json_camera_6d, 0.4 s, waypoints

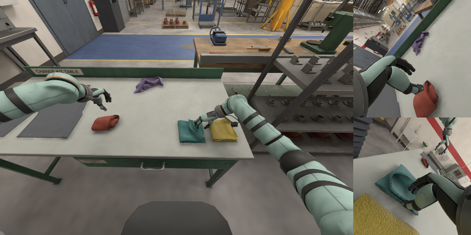R 134 52 631, -18 65 74, -98 -11 -13, 29, tips 13 18 104, 17 60 105, 4 60 105. L -326 -61 549, 0 59 81, 0 81 -59, 39, tips 13 -13 105, 18 -66 105, 3 -65 105. Base. Head 0 42. Camera 752, 0 -65 -76
{"right": {"position": [0.134, 0.052, 0.631], "rotation": [0.002, 0.755, -0.656, -0.984, -0.115, -0.135], "gripper": 0.029, "thumb": [0.013, 0.018, 0.104], "index": [0.017, 0.060, 0.105], "middle": [0.004, 0.060, 0.105]}, "left": {"position": [-0.326, -0.061, 0.549], "rotation": [1.000, 0.002, -0.002, -0.003, 0.810, -0.586], "gripper": 0.039, "thumb": [0.013, -0.013, 0.105], "index": [0.018, -0.066, 0.105], "middle": [0.003, -0.065, 0.105]}, "base": [0.000, 0.000, 0.000], "head": [0.001, 0.731]}

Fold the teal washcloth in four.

{"right": {"position": [0.144, 0.040, 0.619], "rotation": [0.002, 0.755, -0.656, -0.994, -0.071, -0.085], "gripper": 0.029, "thumb": [0.013, 0.018, 0.104], "index": [0.018, 0.060, 0.105], "middle": [0.004, 0.060, 0.105]}, "left": {"position": [-0.326, -0.061, 0.549], "rotation": [1.000, 0.002, -0.002, -0.003, 0.810, -0.586], "gripper": 0.040, "thumb": [0.013, -0.013, 0.105], "index": [0.017, -0.065, 0.105], "middle": [0.003, -0.065, 0.105]}, "base": [0.000, 0.000, 0.000], "head": [-0.002, 0.731]}
